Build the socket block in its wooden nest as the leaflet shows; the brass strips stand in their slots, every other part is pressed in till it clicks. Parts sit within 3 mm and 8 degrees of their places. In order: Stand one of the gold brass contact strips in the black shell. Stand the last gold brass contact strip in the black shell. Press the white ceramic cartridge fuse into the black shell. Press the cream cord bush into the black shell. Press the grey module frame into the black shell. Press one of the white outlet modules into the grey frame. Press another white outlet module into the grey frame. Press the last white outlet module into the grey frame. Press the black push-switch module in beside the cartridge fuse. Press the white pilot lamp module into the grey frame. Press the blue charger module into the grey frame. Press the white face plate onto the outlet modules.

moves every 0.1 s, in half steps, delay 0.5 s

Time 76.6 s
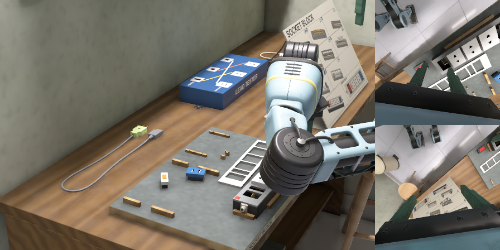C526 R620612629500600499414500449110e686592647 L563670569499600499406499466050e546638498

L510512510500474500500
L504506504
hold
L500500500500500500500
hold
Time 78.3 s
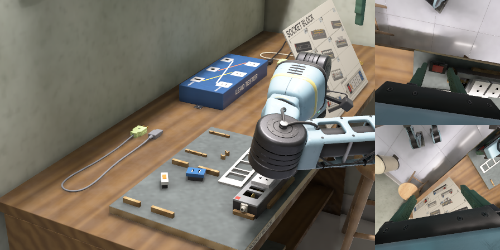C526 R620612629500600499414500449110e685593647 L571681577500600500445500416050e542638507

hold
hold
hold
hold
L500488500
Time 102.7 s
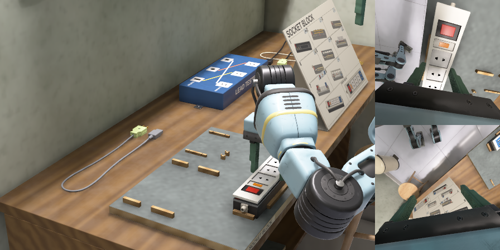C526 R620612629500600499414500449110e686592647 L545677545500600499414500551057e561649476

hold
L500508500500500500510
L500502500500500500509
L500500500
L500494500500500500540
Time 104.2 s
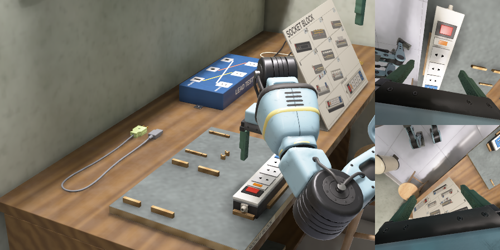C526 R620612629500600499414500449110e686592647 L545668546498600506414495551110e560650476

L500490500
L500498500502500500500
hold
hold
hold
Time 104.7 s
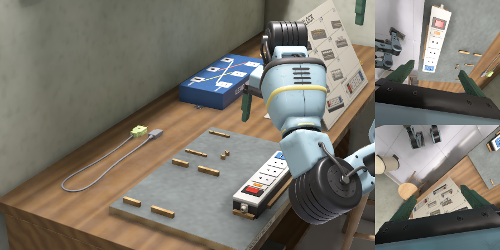C526 R620612629500600499414500449110e686592647 L545648547495598521414485550110e559644477

hold
hold
hold
hold
hold
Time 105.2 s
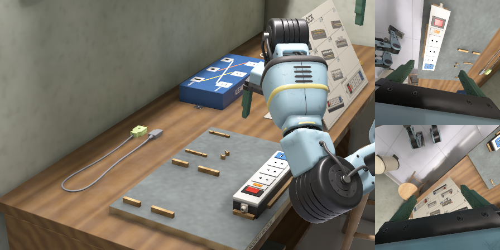C526 R620612629500600499414500449110e686592647 L545647547495597523415484549110e559643477

hold
hold
hold
hold
hold
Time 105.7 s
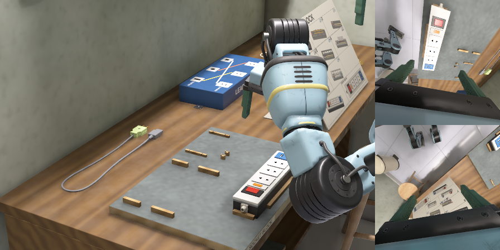C526 R620612629500600499414500449110e686592647 L545647547495597523415484549110e559643477

hold
hold
hold
hold
hold
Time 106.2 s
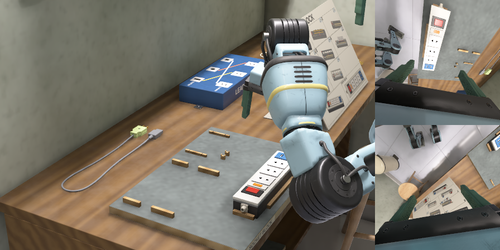C526 R620612629500600499414500449110e686592647 L545647547495597523415484549110e559643477

done
